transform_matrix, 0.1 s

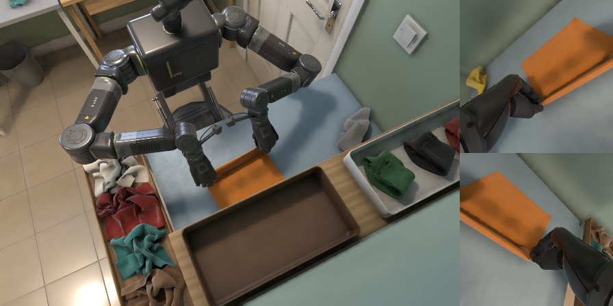R 500 -105 58, -15 -1 -99, 99 7 -15, 0, tips 12 45 124, 21 49 125, 4 54 126, -13 47 121, -28 49 110. L 481 115 59, -15 -1 -99, -99 -7 15, 0, tips 15 -37 126, 20 -52 126, 4 -52 126, -12 -47 122, -28 -49 109. Base. Camera 846 -160 1043, -37 15 -92, 45 89 -3
right matrix: -0.075 0.986 -0.147 0.500 0.997 0.074 -0.010 -0.105 0.001 -0.147 -0.989 0.058; gripper: 0.000; thumb: 0.012 0.045 0.124; index: 0.021 0.049 0.125; middle: 0.004 0.054 0.126; ring: -0.013 0.047 0.121; little: -0.028 0.049 0.110
left matrix: 0.075 -0.986 -0.147 0.481 -0.997 -0.074 -0.009 0.115 -0.002 0.147 -0.989 0.059; gripper: 0.000; thumb: 0.015 -0.037 0.126; index: 0.020 -0.052 0.126; middle: 0.004 -0.052 0.126; ring: -0.012 -0.047 0.122; little: -0.028 -0.049 0.109
base: 0.000 0.000 0.000

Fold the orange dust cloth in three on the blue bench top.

right matrix: -0.075 0.973 -0.220 0.514 0.997 0.072 -0.019 -0.105 -0.003 -0.221 -0.975 0.065; thumb: 0.019 0.074 0.109; index: 0.019 0.035 0.118; middle: 0.005 0.043 0.121; ring: -0.013 0.047 0.122; little: -0.028 0.049 0.109
left matrix: 0.073 -0.973 -0.219 0.496 -0.997 -0.071 -0.015 0.117 -0.001 0.219 -0.976 0.065; thumb: 0.019 -0.073 0.109; index: 0.019 -0.033 0.118; middle: 0.005 -0.043 0.121; ring: -0.012 -0.048 0.122
